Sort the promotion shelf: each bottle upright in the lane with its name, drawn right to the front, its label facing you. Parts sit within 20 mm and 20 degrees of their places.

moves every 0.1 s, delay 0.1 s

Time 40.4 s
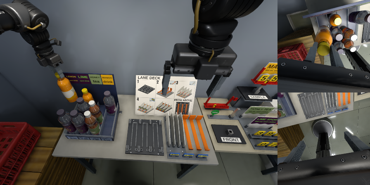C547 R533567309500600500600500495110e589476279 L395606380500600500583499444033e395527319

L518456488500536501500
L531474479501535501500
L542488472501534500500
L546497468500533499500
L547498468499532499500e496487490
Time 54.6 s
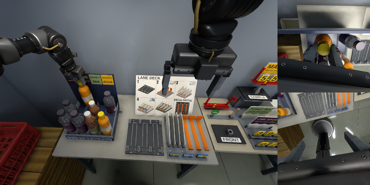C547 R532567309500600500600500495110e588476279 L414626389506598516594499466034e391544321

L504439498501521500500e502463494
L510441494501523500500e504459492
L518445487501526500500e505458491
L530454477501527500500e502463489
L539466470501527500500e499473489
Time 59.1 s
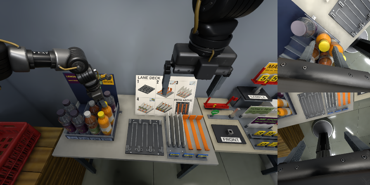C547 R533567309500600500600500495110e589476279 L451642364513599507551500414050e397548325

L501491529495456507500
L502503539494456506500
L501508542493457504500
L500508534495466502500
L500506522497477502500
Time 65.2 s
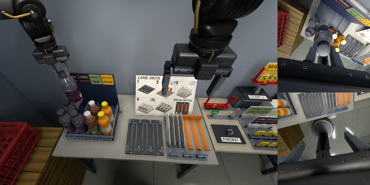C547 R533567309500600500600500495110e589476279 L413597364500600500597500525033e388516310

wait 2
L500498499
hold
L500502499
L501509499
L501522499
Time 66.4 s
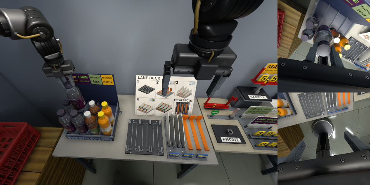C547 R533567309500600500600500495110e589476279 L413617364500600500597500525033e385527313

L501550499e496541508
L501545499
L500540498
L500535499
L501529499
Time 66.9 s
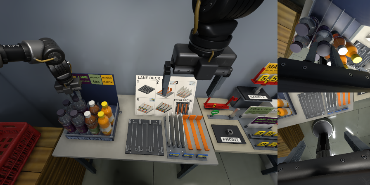C547 R533567309500600500600500495110e589476279 L413643364500600500597500525033e385547317

L500520499500499500500
L501512499500500500521
hold
L500500499500500500500
hold
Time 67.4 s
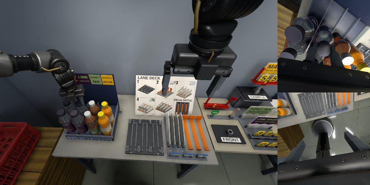C547 R532567309500600500600500495110e589476280 L413651364500600500597500525046e385552318

hold
hold
hold
hold
hold
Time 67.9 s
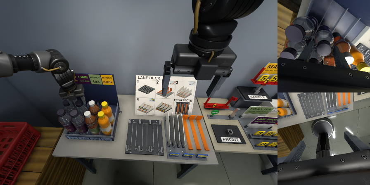C547 R532567309500600500600500495110e589476280 L413651364500600500597500525054e385552318

hold
hold
L500500501
hold
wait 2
L501492500
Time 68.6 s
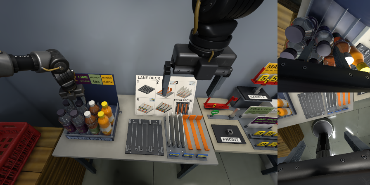C547 R532567309500600500600500495110e589476280 L413651364500600500597500525054e385552318

L501483500
L500469500500501500500
L500457499500503500526e497472495
L500450499500504500500e498467494
L500448498500504500500e498468493
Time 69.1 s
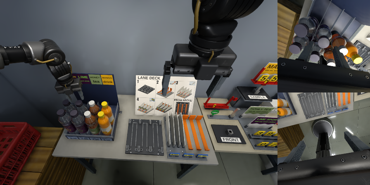C547 R533567309500600500600500495110e589476280 L413635364500600500598500522057e384542316

L500452491499504500500e494470489
L500459481499505500500
L498475467500505500500
L497489456500504500500
L496498449500504500500
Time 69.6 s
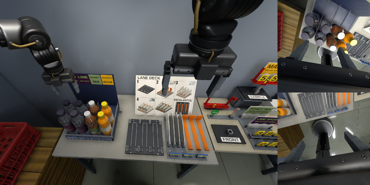C547 R532567309500600500600500495110e588476279 L412619355500600500599500515080e378532310

L497500451499504500500e476499477
L499500462499503500500e482496481
L500500474499502500500e491490487
L501500487
hold
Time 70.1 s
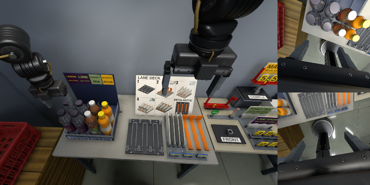C547 R532567309500600500600500495110e589476280 L412619336500600500600500510080e368529299

hold
hold
hold
hold
hold
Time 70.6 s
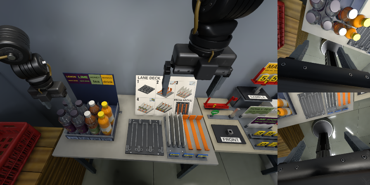C547 R533567309500600500600500495110e589476280 L412619336500600500600500510080e368530299

hold
hold
hold
hold
hold
hold
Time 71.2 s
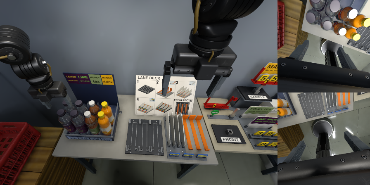C547 R532567309500600500600500495110e589476280 L412619336500600500600500510080e368529299

hold
hold
hold
hold
hold
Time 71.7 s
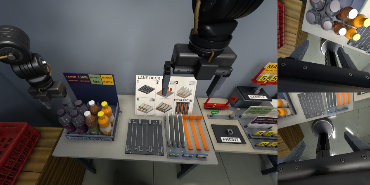C547 R532567309500600500600500495110e588476280 L412619336500600500600500510080e368529299

done
